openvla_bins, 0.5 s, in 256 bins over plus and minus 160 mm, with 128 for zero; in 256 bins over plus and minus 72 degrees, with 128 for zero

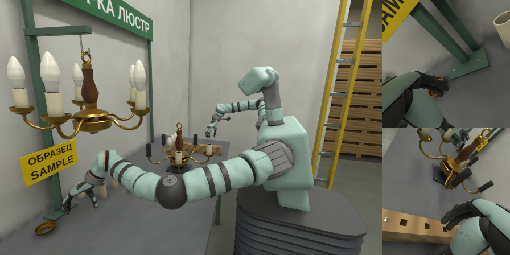R 143 59 1356, -2 97 24, -77 14 -62, 46, tips 13 10 105, 20 68 105, 5 68 106. L -393 289 690, -2 97 24, 95 -6 32, 74, tips 12 4 105, 20 -83 105, 5 -83 106. Base. Camera 498, 2 -97 -24

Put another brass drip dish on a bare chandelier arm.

127 128 127 128 128 128 146 128 128 128 128 128 128 128 128 128 127 129 127 128 128 128 235 128 128 128 128 128 128 128 128 128 144 228 120
